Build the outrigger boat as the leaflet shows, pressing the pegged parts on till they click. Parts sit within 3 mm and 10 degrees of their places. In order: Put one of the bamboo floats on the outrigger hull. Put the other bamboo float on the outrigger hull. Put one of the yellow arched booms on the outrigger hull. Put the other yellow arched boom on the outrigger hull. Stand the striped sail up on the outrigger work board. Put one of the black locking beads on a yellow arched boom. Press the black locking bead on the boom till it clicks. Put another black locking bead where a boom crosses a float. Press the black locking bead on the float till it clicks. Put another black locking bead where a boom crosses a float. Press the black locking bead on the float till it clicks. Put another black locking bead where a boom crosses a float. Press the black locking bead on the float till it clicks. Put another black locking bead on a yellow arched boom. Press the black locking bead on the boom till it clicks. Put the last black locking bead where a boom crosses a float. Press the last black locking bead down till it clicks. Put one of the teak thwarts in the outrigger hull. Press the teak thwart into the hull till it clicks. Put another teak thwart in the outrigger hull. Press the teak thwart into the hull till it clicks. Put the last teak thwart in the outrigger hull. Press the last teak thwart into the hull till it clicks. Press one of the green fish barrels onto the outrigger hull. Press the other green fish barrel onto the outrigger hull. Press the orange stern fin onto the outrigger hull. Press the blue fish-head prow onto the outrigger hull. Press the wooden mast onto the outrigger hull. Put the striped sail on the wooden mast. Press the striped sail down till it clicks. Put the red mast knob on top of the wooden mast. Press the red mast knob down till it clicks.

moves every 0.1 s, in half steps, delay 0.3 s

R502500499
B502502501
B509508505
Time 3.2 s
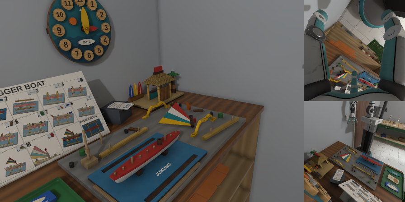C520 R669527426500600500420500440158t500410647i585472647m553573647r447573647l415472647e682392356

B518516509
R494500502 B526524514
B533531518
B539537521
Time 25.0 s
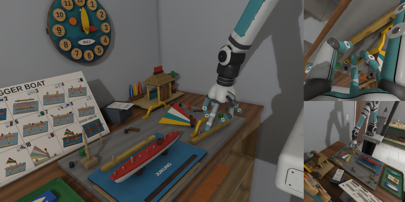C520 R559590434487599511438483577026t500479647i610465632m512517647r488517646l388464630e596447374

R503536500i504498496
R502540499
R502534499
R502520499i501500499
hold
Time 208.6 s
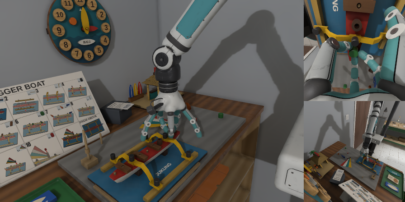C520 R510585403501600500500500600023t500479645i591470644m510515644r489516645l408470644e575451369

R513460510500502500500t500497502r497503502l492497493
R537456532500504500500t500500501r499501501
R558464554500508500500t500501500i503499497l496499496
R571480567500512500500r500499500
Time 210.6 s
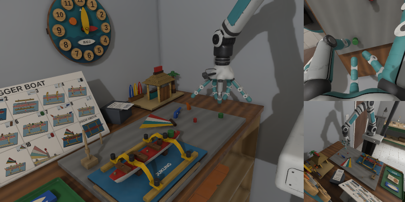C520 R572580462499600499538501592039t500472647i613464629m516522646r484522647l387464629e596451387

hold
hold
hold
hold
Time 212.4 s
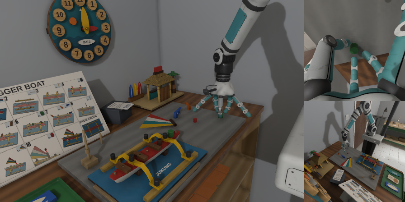C520 R573597464500600500540500591039t500472647i613464629m516522646r484522647l387464629e594458399

Rt500504500m498498500r502497500
Rt500505500m497497500r503496500
Rt500505500m497497500r503496500
Rt500505500m497496500r504496500
Rt500505500m497496500r503496500
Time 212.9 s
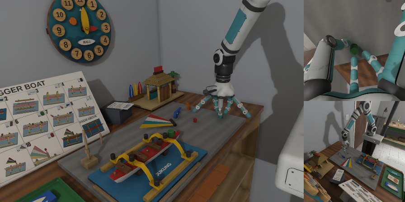C520 R573598464500600500540500591036t500474647i613464629m516521646r484521647l387464629e594459399

Rt500505500m497496500r503496500
Rt500505500m497496500r503495500
Rt500505500m497496500r503495500
Rt500501500m497496500r502497500
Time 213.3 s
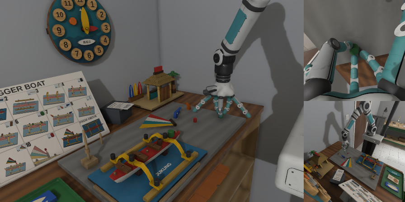C520 R573598464500600500540500591025t500481647i613464629m512517647r488517647l387464629e594459399

Rt500505497i500500501m498497498r503496497l501500500
Rt500513492i497501503m494491493r508490492l503501503
Rt500521487i494502505m490486489r511485488l506502505
R500494497t500521486i494502505m489485489r512484488l506502505
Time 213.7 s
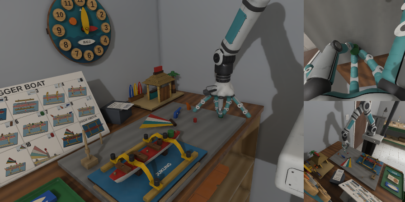C520 R573597464500600500540500591019t500483648i613464629m510515648r490514648l387464629e594458399

R502484499i494502505r511485489l506502505
R502466499t500520487i494502505l506502505
R502448499i494502505l506502505
R499428496500502500500i494502504l506502504
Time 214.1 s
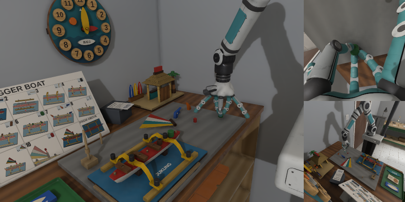C520 R573597464500600500540500591016t500485646i608465633m510514646r491513646l393466634e594458399

R495410494500504500500i494502504l507502504
R482416479498504501500i493502504m490485490l505501503
R458438454498504501500i493502504l506502504
R440466437500504500500i493502504l506502503
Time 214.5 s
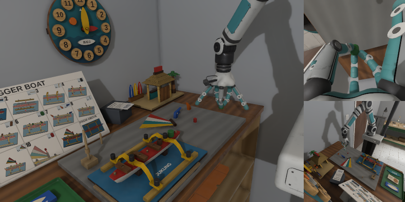C520 R573584463500600500541500591016t500485646i601468639m510514646r491513646l400468639e596454392

R431486429500504500500i494502503l504501502
R429496426500504500500
R429498426498506501500i497501501l503501501
R429498426498506501500
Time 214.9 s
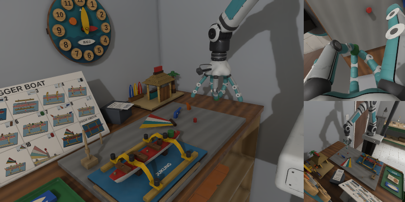C520 R563573453500600500544500590016t500485646i593470643m510514646r491513646l407470644e596448380

R429500426498506501500
R429500426498506501500
R429498426
R430498427498504501500
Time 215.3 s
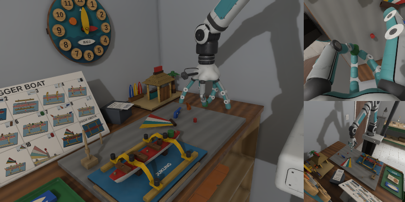C520 R546572437500600500548500588016t500485646i589471645m510514646r491513646l410471645e594446373

R430498427498506501500
R430498427500506503500
R429498426500506503500
R429498426
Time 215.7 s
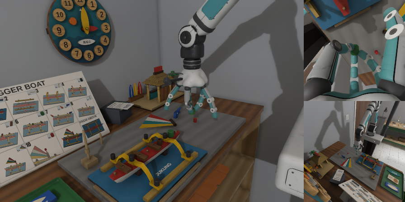C520 R530573420500600500551500586016t500485646i589471645m510514646r491513646l411471645e590446368

R430498427498504501500
R430498427498506501500
R430498427
R431500429500504500500
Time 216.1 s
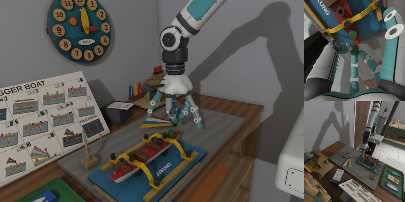C520 R514572404500600500554500584016t500485646i589471645m510514646r491513646l411471645e585447365

R434500432
R448508444498502501500
R467516463
R484516482
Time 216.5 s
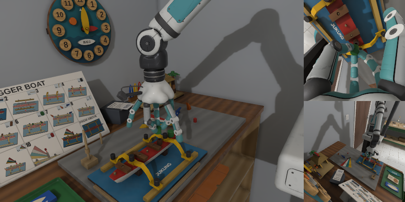C520 R498573388501600501557499582016t500485646i589471645m510514646r491513646l411471645e577449362

R495508494
hold
hold
hold
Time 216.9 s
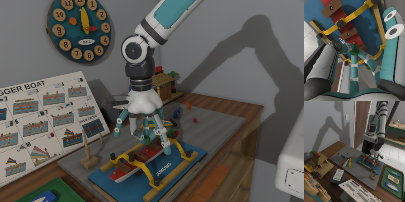C520 R491576381500600500558500582016t500485646i589471645m510514646r491513646l411471645e570452361

hold
hold
R504498502
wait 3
R504506499
